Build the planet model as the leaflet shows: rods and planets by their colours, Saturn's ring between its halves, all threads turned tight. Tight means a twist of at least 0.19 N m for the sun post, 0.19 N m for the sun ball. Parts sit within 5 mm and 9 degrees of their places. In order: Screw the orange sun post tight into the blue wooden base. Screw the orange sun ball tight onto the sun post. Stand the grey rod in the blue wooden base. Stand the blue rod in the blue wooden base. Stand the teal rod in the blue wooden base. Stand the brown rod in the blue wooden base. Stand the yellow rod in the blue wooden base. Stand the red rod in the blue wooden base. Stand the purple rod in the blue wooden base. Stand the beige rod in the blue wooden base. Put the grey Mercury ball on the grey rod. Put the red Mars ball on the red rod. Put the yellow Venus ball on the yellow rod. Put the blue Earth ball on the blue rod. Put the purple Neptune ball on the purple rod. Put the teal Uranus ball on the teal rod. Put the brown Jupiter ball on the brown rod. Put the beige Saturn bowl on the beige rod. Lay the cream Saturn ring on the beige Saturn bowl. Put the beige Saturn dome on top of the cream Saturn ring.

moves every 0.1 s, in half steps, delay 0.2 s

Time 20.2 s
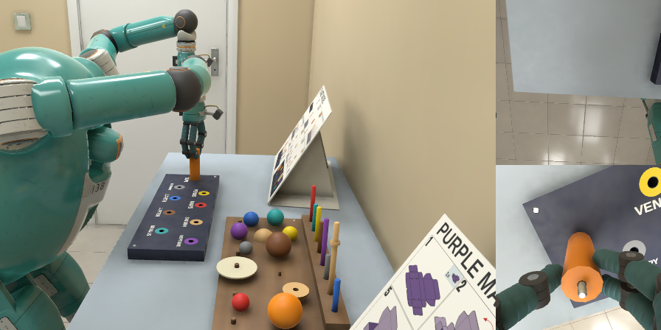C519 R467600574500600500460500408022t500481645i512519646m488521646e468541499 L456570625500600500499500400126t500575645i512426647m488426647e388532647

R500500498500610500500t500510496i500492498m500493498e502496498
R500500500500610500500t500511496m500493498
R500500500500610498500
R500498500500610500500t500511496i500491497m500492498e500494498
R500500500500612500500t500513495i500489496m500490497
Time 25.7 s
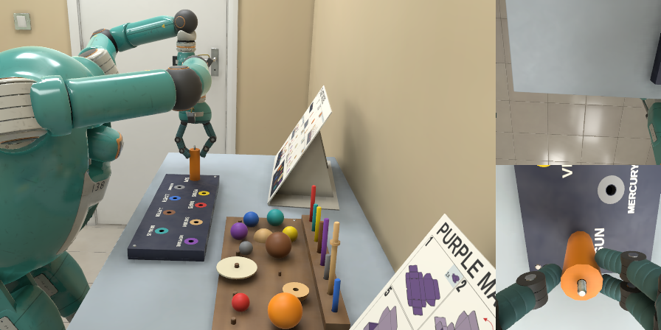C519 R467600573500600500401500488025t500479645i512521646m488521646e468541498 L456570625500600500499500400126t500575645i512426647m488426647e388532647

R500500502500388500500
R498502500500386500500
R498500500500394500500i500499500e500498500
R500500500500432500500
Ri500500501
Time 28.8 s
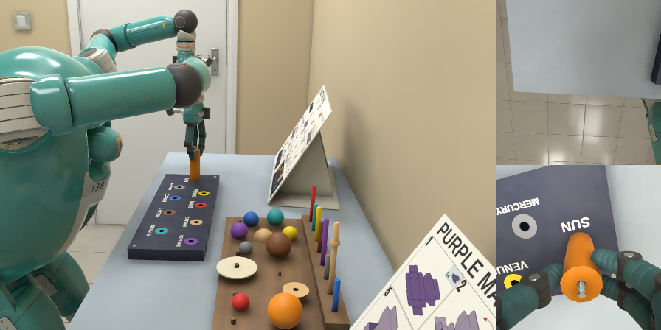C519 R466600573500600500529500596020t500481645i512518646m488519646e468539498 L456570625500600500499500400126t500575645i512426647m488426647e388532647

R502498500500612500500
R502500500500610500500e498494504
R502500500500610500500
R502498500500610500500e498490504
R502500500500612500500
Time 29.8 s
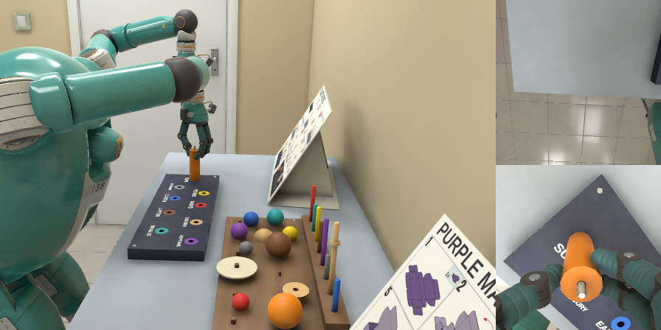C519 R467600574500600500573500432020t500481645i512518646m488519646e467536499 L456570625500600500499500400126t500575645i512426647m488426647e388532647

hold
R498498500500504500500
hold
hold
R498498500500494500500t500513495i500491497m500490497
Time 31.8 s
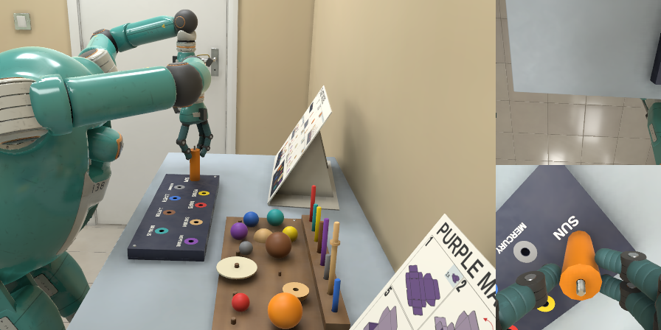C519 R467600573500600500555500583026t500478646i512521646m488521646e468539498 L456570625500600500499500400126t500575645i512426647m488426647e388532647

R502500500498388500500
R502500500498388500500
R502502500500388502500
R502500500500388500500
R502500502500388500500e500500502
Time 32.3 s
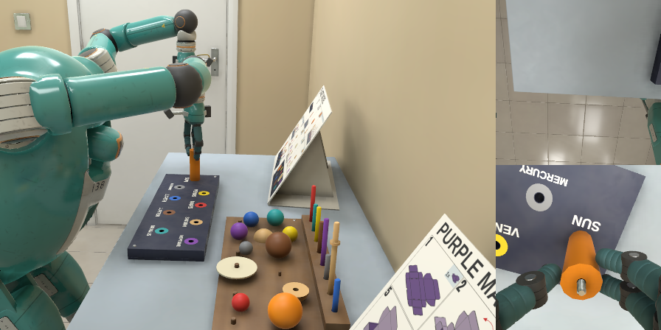C519 R467600573500600500456500590026t500478646i512521646m488521646e468540498 L456570625500600500499500400126t500575645i512426647m488426647e388532647

R500500502500386500500
R502500502500386500500
R502498502500388500500e498498502
R500500502500388500500
R500500502500388500500
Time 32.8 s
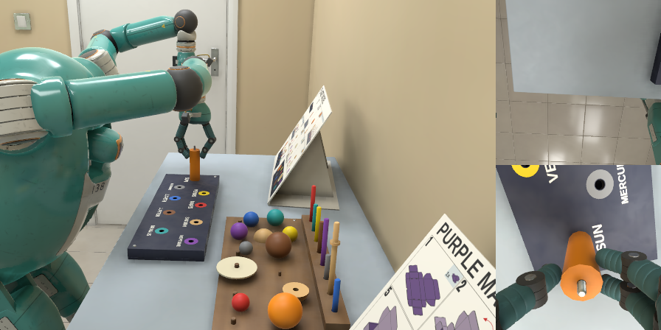C519 R467600573500600500400500508026t500478646i512521646m488521646e468541498 L456570625500600500499500400126t500575645i512426647m488426647e388532647

R500502502500386500500
R500500502500386500500e498498502
R498500500500388500500
R498500500500396500500m500499499
R498502500500432500500
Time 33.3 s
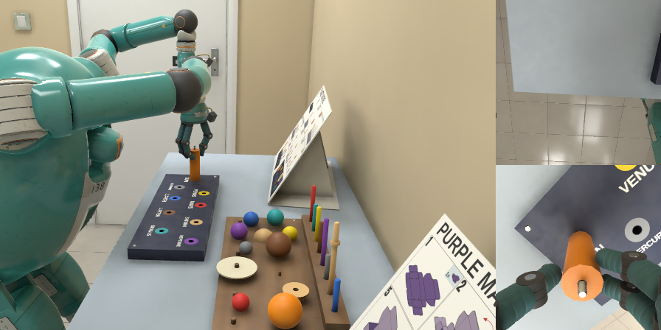C519 R467600574500600500451500413026t500478646i512521646m488521647e468541499 L456570625500600500499500400126t500575645i512426647m488426647e388532647

hold
R500500500500496500500
Rt500500499
Ri500496500m500502501
R500500500500506500500t500501500
R500498500500510500500t500499500i500496500
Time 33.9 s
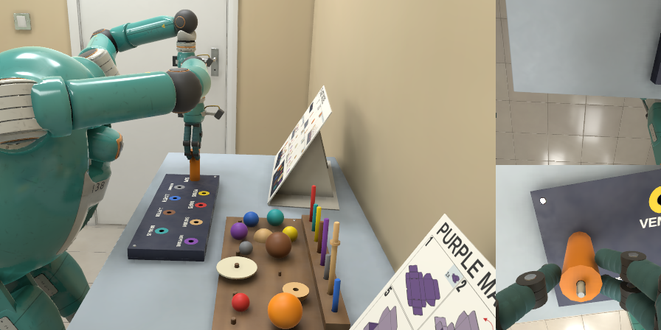C519 R467600574500600500489500401026t500478645i512521646m488521646e468542499 L456570625500600500499500400126t500575645i512426647m488426647e388532647

R500498500500520500500t500504499i500498499m500497499
R502500500500534500500t500507498i500495498m500494498
R502500500500564500500e500494500
R500500500500592500500t500507498i500494498m500494499
R500500500500606500500t500508498i500493498m500493499
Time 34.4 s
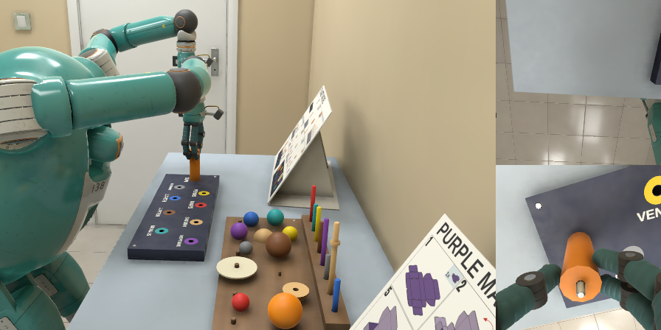C519 R467600574500600500474500404023t500479645i512519646m488521646e468542499 L456570625500600500499500400126t500575645i512426647m488426647e388532647

R500500500500610500500t500510497i500491497m500491498e500496498
R500500500500610500500t500511496i500490497m500490497
R500500500500610500500t500512495i500489496m500489496
R500500500500610500500t500514495i500487496m500488496e500496498
R500500500500610500500t500514494
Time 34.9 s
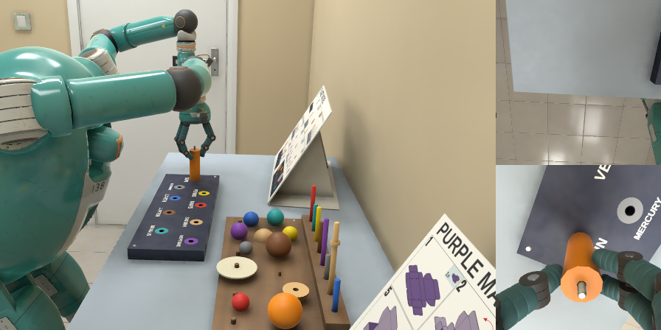C519 R467600573500600500404500473021t500481645i512518646m488520646e468541498 L456570625500600500499500400126t500575645i512426647m488426647e388532647

R500500500500612498500
R500500500500612498500e500494498
R500500500500610500500
R502500500500610500500
R502500500500612500500
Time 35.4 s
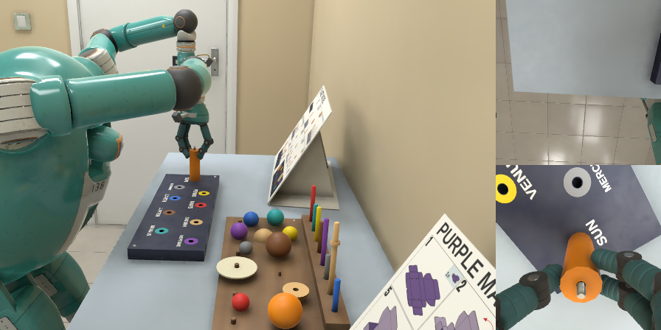C519 R467600573500600500420500560020t500481644i512518646m488520646e468540498 L456570625500600500499500400126t500575645i512426647m488426647e388532647

R502500500500612500500e500492500
R502500500500610500500
R502500500500610498500
R502500500500612498500
R502500500500610500500e500494502
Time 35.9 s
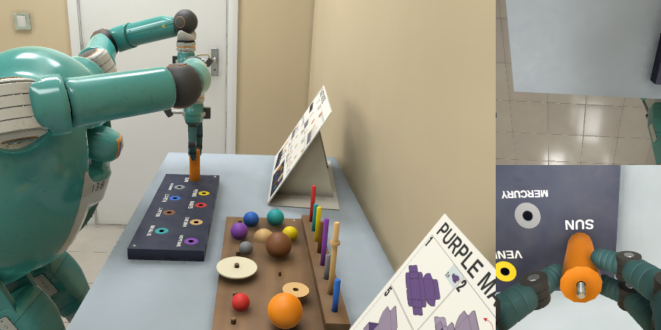C519 R466600573500600500518500598020t500481644i512518646m488519646e468539498 L456570625500600500499500400126t500575645i512426647m488426647e388532647

R502500500500610500500
R500498500500612500500
R500498500498612500500e496488502
R500500500498610500500
R500500500500610500500
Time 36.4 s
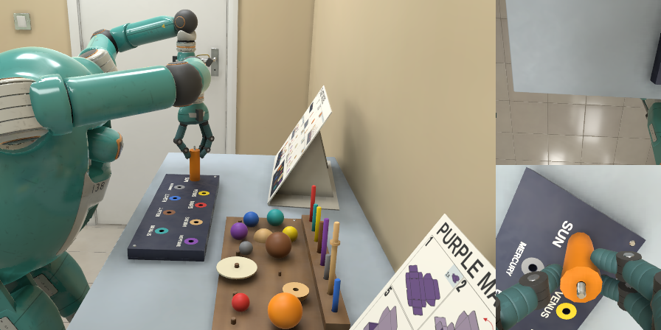C519 R466600573500600500593500536020t500481644i512518646m488520646e468538498 L456570625500600500499500400126t500575645i512426647m488426647e388532647

R500500500500610500500
R500498500500612500500e498490502
R500498500500610500500
R500500500500610500500
R500500500500604500500t500512495i500490496m500490496e498490502
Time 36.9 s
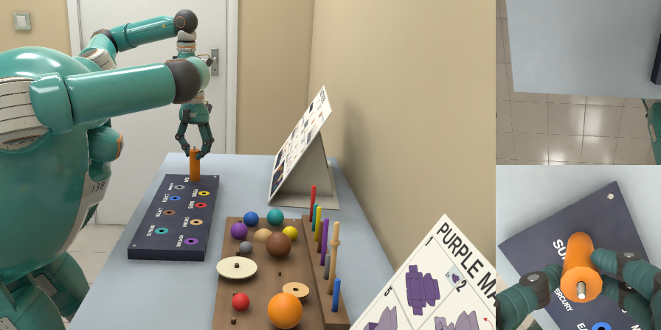C519 R467600574500600500586500448020t500481644i512518646m488520646e467536499 L456570625500600500499500400126t500575645i512426647m488426647e388532647

R500498500500566500500t500514495i500488496m500488496
R498498500500524500500
Rt500509497i500492497m500492498
hold
Rt500508497i500493498m500493498
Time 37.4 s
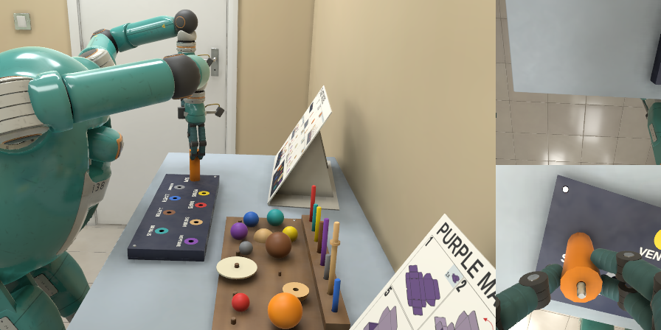C519 R467600574500600500532500405020t500481645i512518646m488519646e467535499 L456570625500600500499500400126t500575645i512426647m488426647e388532647

R498500500500494500500t500503499i500497499m500497499
R498500500500482500500t500499500i500501500m500501500
R496500500500450500500t500498500i500502500m500502500
R496500500500416502500
R498500500500398502500
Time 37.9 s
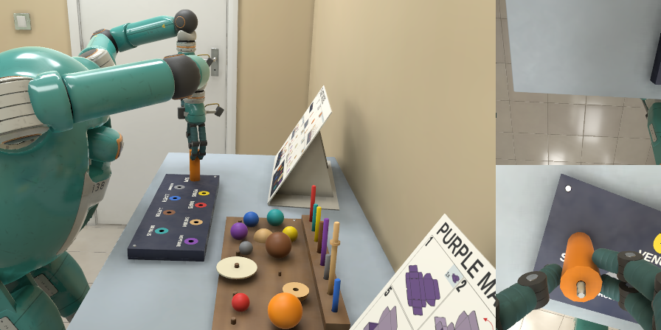C519 R467600574500600500541500409023t500479645i512519647m488521646e467535499 L456570625500600500499500400126t500575645i512426647m488426647e388532647

R500500498500396500500e502502498
R500500498500396500500m500499500
R500500498500396500500i500498500
R500500498500396500500
R500500498500396500500i500499500e500500498
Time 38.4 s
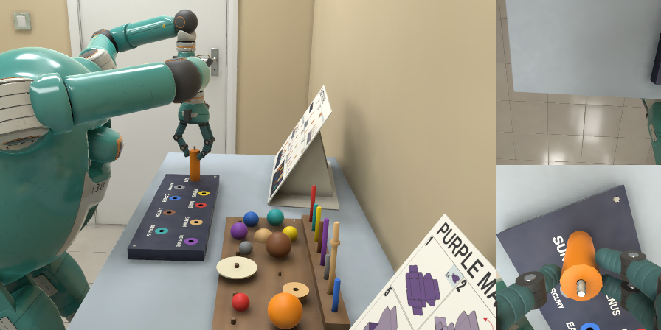C519 R466600573500600500598500478026t500478645i512521647m488522646e467537499 L456570625500600500499500400126t500575645i512426647m488426647e388532647

R500500498500396500500t500501500
R500500498500396500500i500499499
R500502498500396500500
R502500498500396500500
R502500498500396502500e502502500
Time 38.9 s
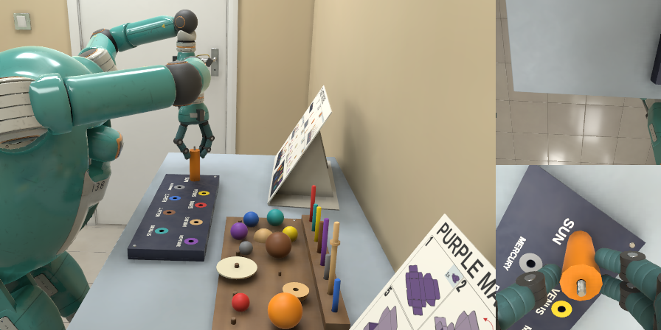C519 R466600573500600500574500567025t500479645i512521647m488521646e468538498 L456570625500600500499500400126t500575645i512426647m488426647e388532647

R502500500500396500500
R502498500500396500500i500498500
R502498500500394500500
R502500500500396500500e500502500
R502500500500396500500i500497499
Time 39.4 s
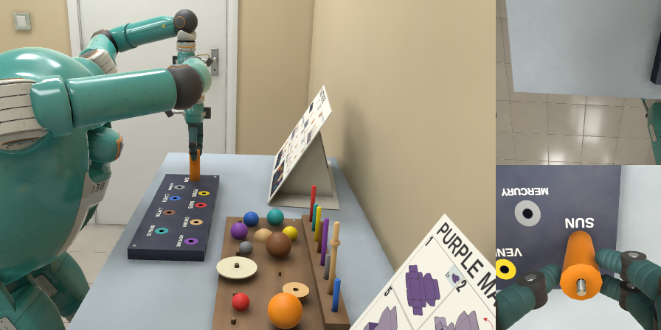C519 R467600573500600500478500598025t500479645i512521647m488521646e468540498 L456570625500600500499500400126t500575645i512426647m488426647e388532647

R502500500500396500500
R502502500500396500500e498500502
R502500500500396500500
R502500500500396500500
R502502500500396500500
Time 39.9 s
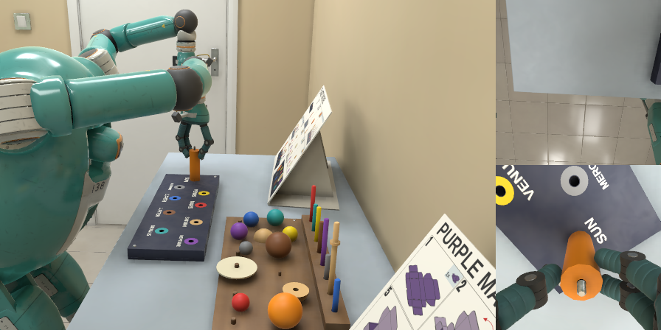C519 R467600573500600500408500538025t500479645i512521646m488521646e468540498 L456570625500600500499500400126t500575645i512426647m488426647e388531647

R502500502500402500500e500498504
R500500502500438500500m500499499
R500500500500476500500
hold
hold
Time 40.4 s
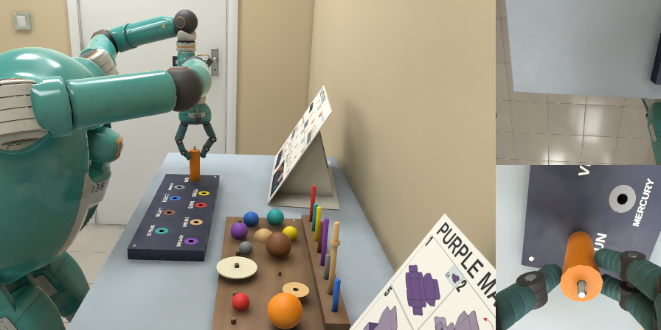C519 R467600573500600500404500473025t500479645i512520646m488521646e468541498 L456570625500600500499500400126t500575645i512426647m488426647e388532647

R500500500500506500500m500500501
R500500500500510500500t500505499i500496499m500497500
R500500500500518500500t500509497i500493498m500494499
R500500500500532500500
R500500500500560500500t500509497i500492498m500493498
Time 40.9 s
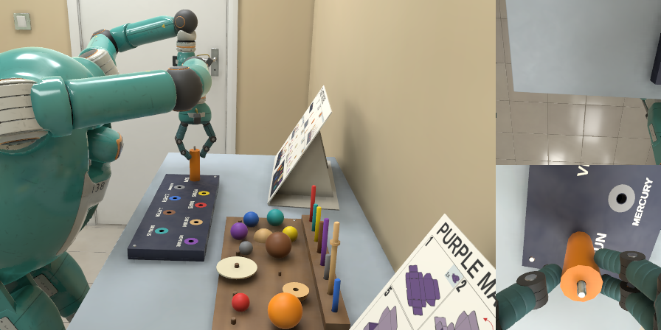C519 R467600573500600500402500481023t500480645i512520646m488521646e468541498 L456570625500600500499500400126t500575645i512426647m488426647e388532647

R500500498500586498500t500509497m500492498
R500500498500598498500t500510496i500491497m500491497e500492498
R500500498500600500500i500491497
R500498498500600500500
R500500498500602500500t500510497
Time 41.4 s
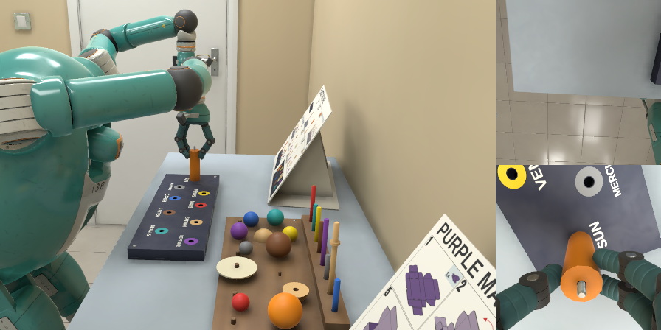C519 R467600573500600500415500552021t500481644i512519646m488520646e468540498 L456570625500600500499500400126t500575645i512426647m488426647e388532647

R500500500500602500500e500494500
R500498500500602500500t500511496i500490497m500491497
R500498500500600500500t500513496i500489497m500490497
R500500500500600500500t500515494i500488496m500489496
R500500500500600500500i500487496m500488496e500494500
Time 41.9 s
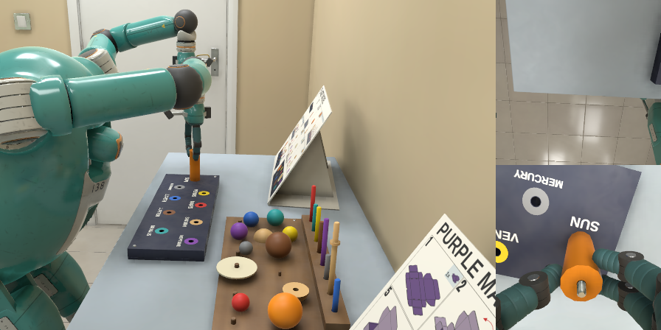C519 R467600573500600500482500598021t500481645i512519646m488519646e468540498 L456570625500600500499500400126t500575645i512426647m488426647e388532647

R500500500500602500500
R500498500500602500500
R500498500500600500500e498490502
R500500500500586500500
R500500500500572500500
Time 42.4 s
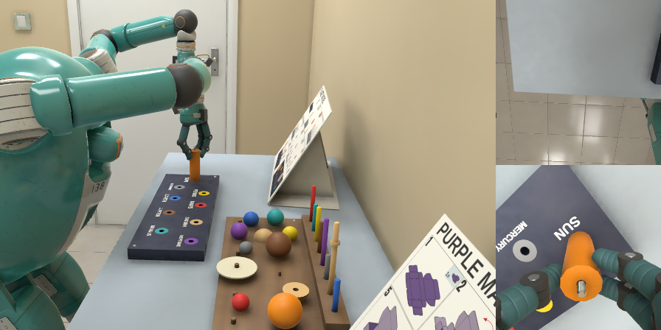C519 R466600573500600500567500574020t500481645i512519646m488519646e468539498 L456570625500600500499500400126t500575645i512426647m488426647e388532647

R500500500500558500500
R500500500498544500500
R500498500498526500500
hold
hold
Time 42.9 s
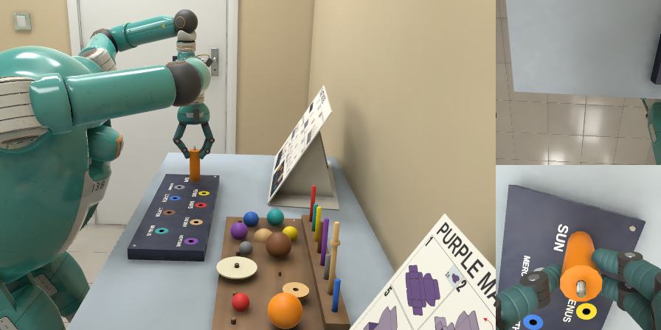C519 R466600573500600500597500526020t500481645i512518646m488519646e468538498 L456570625500600500499500400126t500575645i512426647m488426647e388532647

hold
hold
R500500500500520500500
R500500500500540500500
R500498500500542500500
R500498500500534500500e500492500
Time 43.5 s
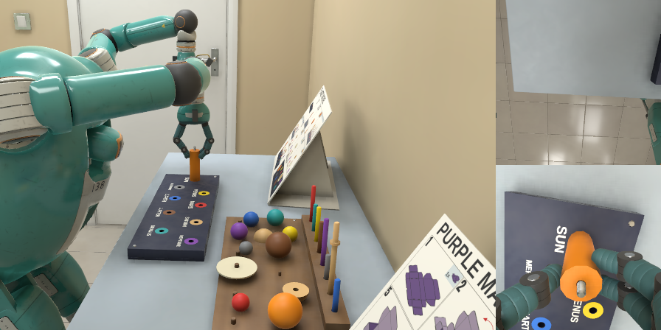C519 R466600573500600500599500512020t500481645i512518646m488519646e468538499 L456570625500600500499500400126t500575645i512426647m488426647e388532647

R500500500500522500500
hold
hold
hold
R500498500t500508497i500494498m500494498
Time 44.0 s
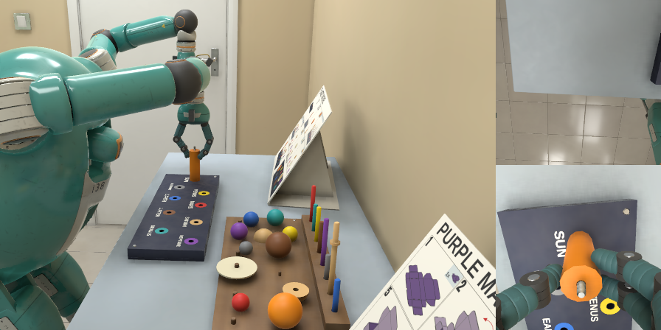C519 R466600573500600500600500496020t500481645i512518646m488519646e468537499 L456570625500600500499500400126t500575645i512426647m488426647e388532647

R500496500t500501500i500499500m500499500
Rt500498500i500502500m500502500
R500494498t500497500i500503500m500503500
R500484498t500497500i500504500m500504500
R498470500t500492500i500509500m500508500
R498450500t500484500i500517500m500516500
R501438494500498500500t500483500i500518500m500516500
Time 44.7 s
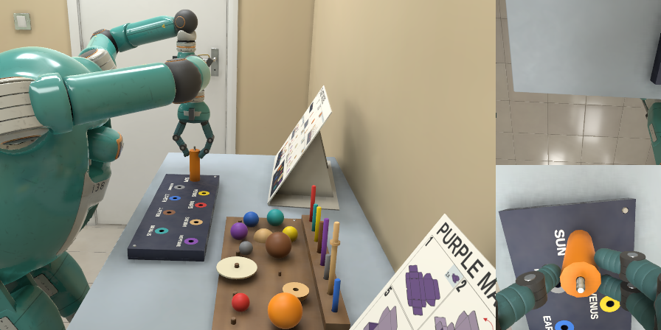C519 R466599573500600500600500496026t500478645i512521647m488522646e468537498 L456570625500600500499500400126t500575645i512426647m488426647e388532647

R512448465500492500500t500487500i500513500
R525468430500484500500e538480432
R536490400500476500500e550488399
R540502384500468500500
R541510378500464500500
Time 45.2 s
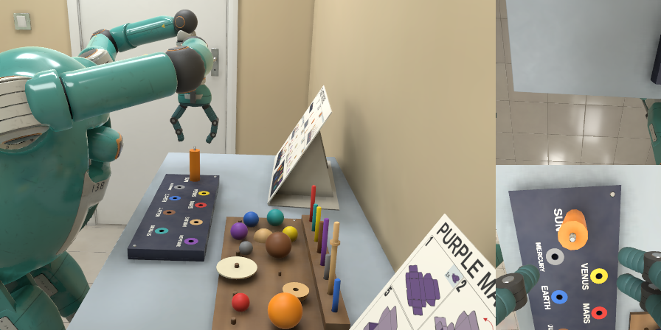C519 R470586563500600500600500504063t500460645i512539647m488539646e474529485 L456570625500600500499500400126t500575645i512426647m488426647e388532647

R541512378498460500500
R541512378498456502500
R541512376498454502500e512514381
R543514378500452500500e501510377
R543512378500450500500
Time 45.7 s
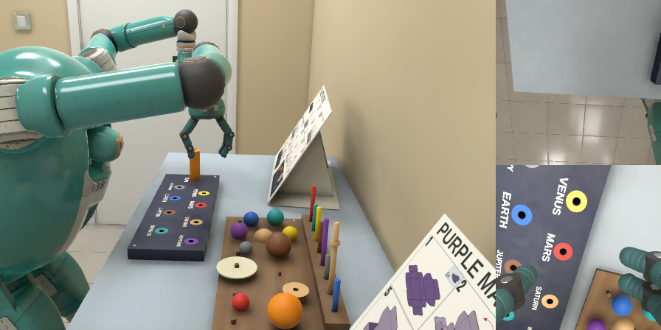C519 R480588534500600500594500535063t500459645i512540647m488539646e482533459 L456570625500600500499500400126t500575645i512426647m488426647e388532647

R541510378498448500500
R539514378498448502500
R541512378498446500500
R541512376498446500500
R541512378498446500500e455504408
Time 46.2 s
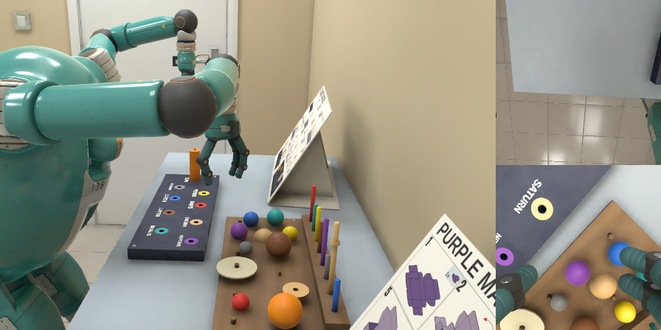C519 R492592498500600501564500577063t500459645i512540647m488539646e477537421 L456570625500600500499500400126t500575645i512426647m488426647e388532647

R541512378498446500500e452498418
R541512378498448500500
R541512378500450502500
R541512378500452502500
R541512378500454500500
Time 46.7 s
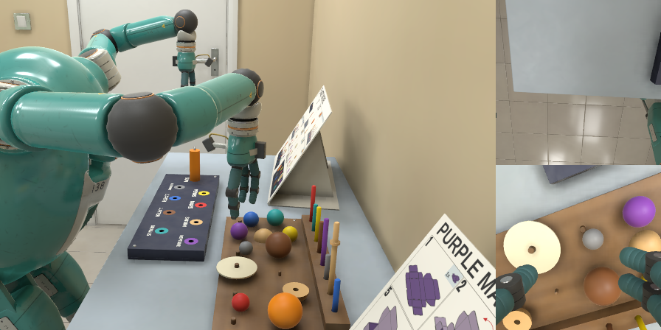C519 R502595468500600500525500597063t500459645i512540647m488539646e466538402 L456570625500600500499500400126t500575645i512426647m488426647e388532647

R541512378498456498500
R541512380498460500500e464498467
R538514384500464500500e473498477
R535518393500470500500e480500483
R528524417498478500500
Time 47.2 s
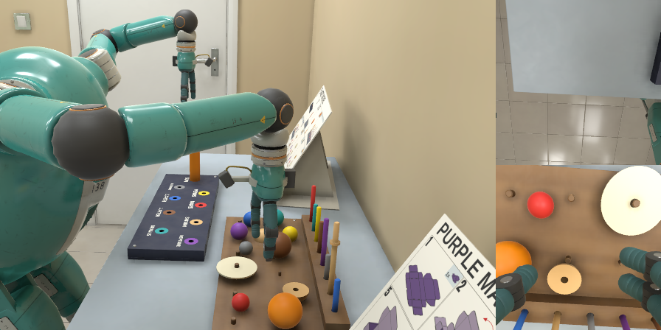C519 R513598436499600500485500599063t500459645i512540647m488539646e454539390 L456570625500600500499500400126t500575645i512426647m488426647e388532647

R519526444498486498500
R509518473500492498500
hold
hold
hold
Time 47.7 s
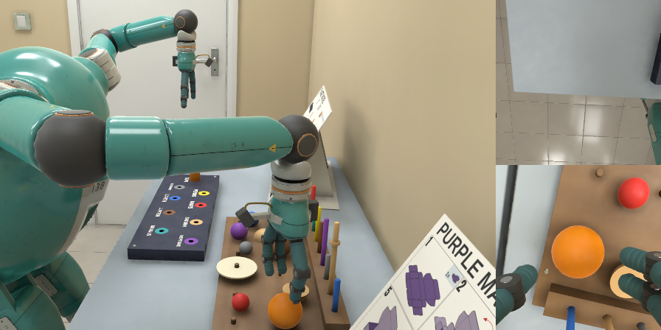C519 R520604416500600501468499595063t500459645i512540647m488539646e451541387 L456570625500600500499500400126t500575645i512426647m488426647e388532647

R502518502
R504536502498500500500
R504546500
R504542500
R502540500
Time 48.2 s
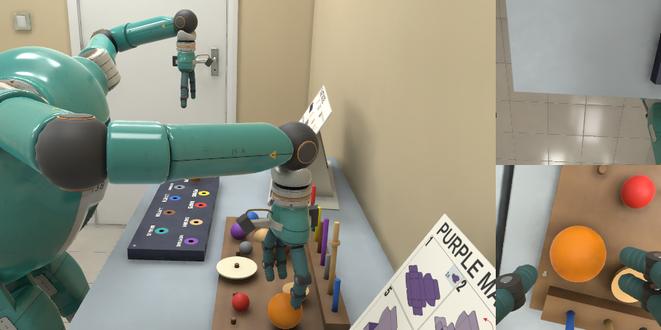C519 R520609417500600500467500595063t500459645i512540647m488539646e452543387 L456570625500600500499500400126t500575645i512426647m488426647e388532647

R500536500
R500522500
hold
hold
hold
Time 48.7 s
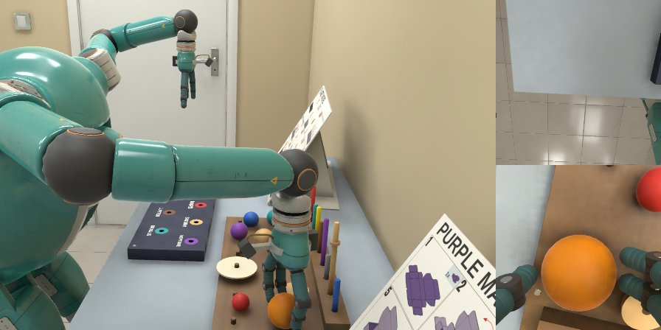C519 R521617417500600500467500595063t500459645i512540647m488539646e453546388 L456570625500600500499500400126t500575645i512426647m488426647e388532647

Rt500508500i500492500m500492500
Rt500502500i500498500m500498500
Rt500507499i500495499m500495500
Rt500505500i500495500m500495500
hold
Rt500501500i500495500m500495500
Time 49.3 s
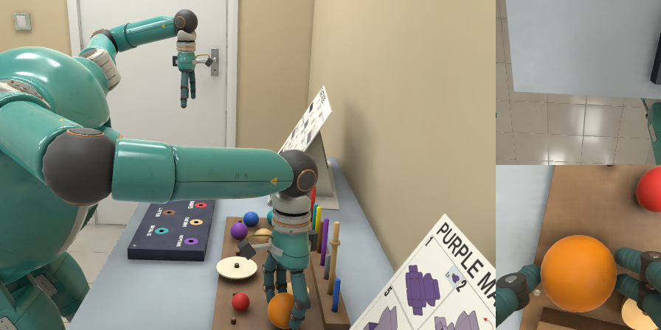C519 R521617417500600500467500595054t500464645i512535646m488535646e452546388 L456570625500600500499500400126t500575645i512426647m488426647e388532647

Rt500503500i500498500m500498500
Rt500509498i500495499m500495499
Rt500515497i500492499m500492499
Ri500491498
R500496500t500514497i500489498m500489498
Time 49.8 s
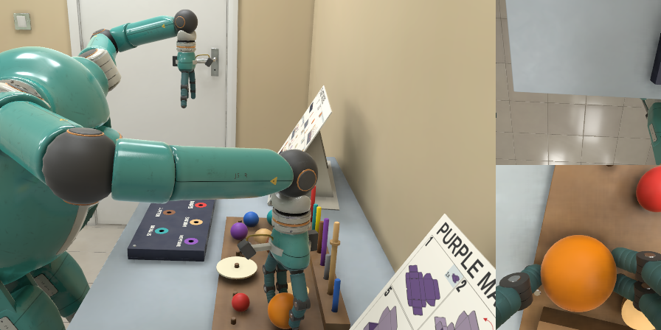C519 R521617417500600500467500595049t500466645i512533647m488533646e452546388 L456570625500600500499500400126t500575645i512426647m488426647e388532647

R500486500
R500472500
R498462500
R492456515500494500500
R485456544500486500500
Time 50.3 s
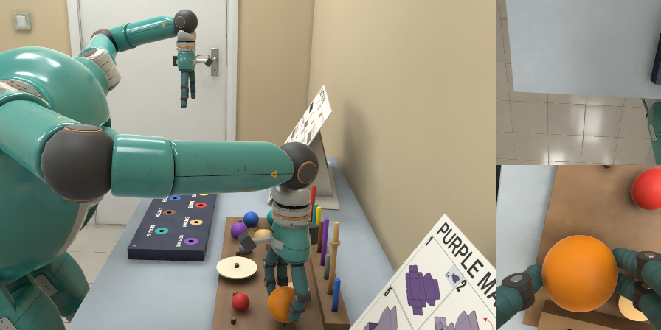C519 R520612417500600500467500595048t500467645i512533647m488533646e452544387 L456570625500600500499500400126t500575645i512426647m488426647e388532647

R473462577500476500500e507480507
R464470598500466500500
R458476610500460500500
R458480616500456502500
R458482614500450502500
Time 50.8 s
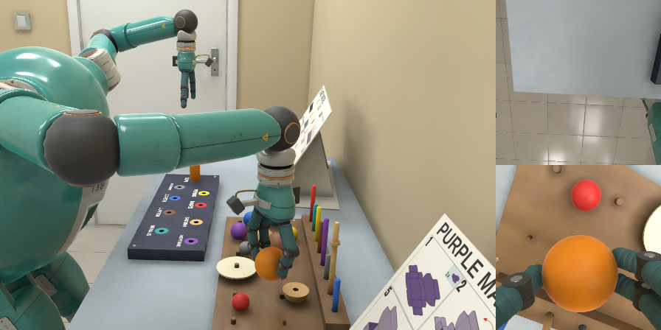C519 R513603437501600500445501584048t500467645i512533647m488533646e454541390 L456570625500600500499500400126t500575645i512426647m488426647e388532647

R458482614500446500500e541496541
R458482614502444500500e544492550
R458482616502442502500
R458482614500440502500
R458482614500438500500
